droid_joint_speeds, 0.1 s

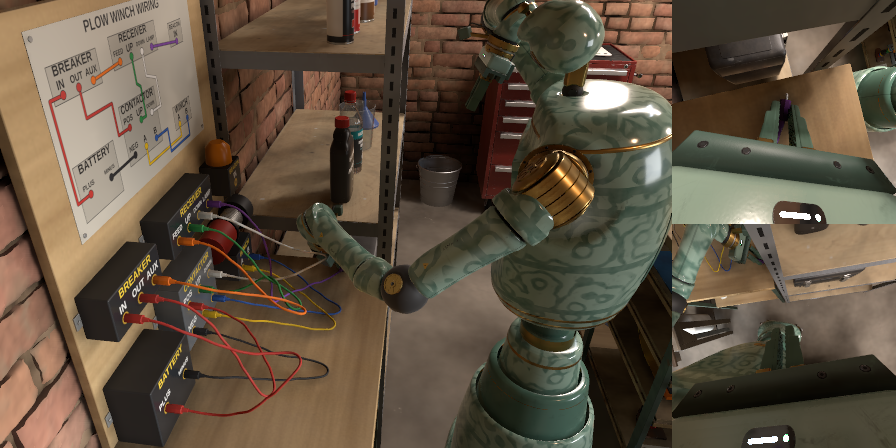R joints 131 36 -66 135 -98 118 -133, 264 -105 418, 32 12 -94, 35 -94 0, 6. L joints 48 18 -43 74 100 -102 -36, 508 71 16, -9 -52 -85, -98 18 0, 14. Torso joints 354. Base. Camera 64 1118 794, 35 -79 -50, -92 -40 0

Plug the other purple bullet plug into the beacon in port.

[0.00, 0.00, 0.00, 0.00, 0.00, 0.00, 0.00, 0.93, 0.03, 0.02, 0.00, 0.01, 0.04, -0.03, 0.02, 1.00, 0.000, 0.000, 0.000, 0.00]
